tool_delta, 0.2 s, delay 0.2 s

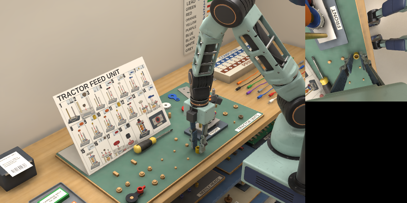R 134 904 1179, 0 100 -1, 71 -1 -70, 26. Base. Camera 1748, -2 52 86, 100 4 0

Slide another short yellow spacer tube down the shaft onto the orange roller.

R500500500500500500474
